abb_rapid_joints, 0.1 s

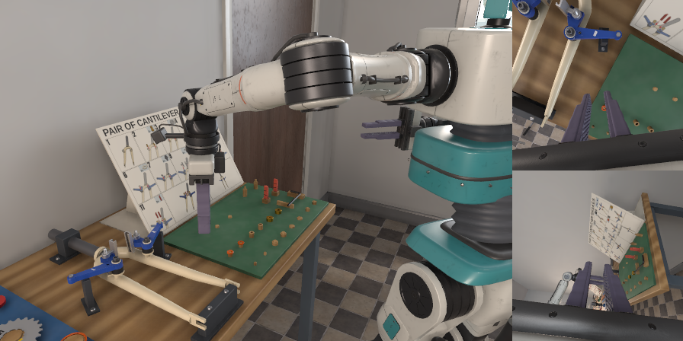R joints 31 44 -60 111 141 -28 -2, 390 51 198, 11 99 0, 0 0 -100, 22. L joints 77 124 -95 110 91 -73 60, 167 605 100, 0 1 -100, 97 -25 0, 24. Torso joints 387. Base. Camera -550 754 513, 87 -32 -37, -34 -94 1
T_ROB_R: MoveAbsJ [31.4,44.4,-59.8,111.1,140.5,-27.6,-2.3], vmax, fine, tool0;
T_ROB_R: g_MoveTo 21.9;
T_ROB_L: MoveAbsJ [77.0,124.3,-94.6,109.9,91.1,-73.0,60.5], vmax, fine, tool0;
T_ROB_L: g_MoveTo 23.9;
Set_torso [386.7];
Set_base [0.0,0.0,0.0];

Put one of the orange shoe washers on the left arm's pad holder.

T_ROB_R: MoveAbsJ [32.1,44.7,-60.1,111.8,140.3,-27.1,-1.4], vmax, fine, tool0;
T_ROB_L: MoveAbsJ [75.0,125.6,-99.3,117.8,87.6,-66.7,45.5], vmax, fine, tool0;
Set_torso [381.6];
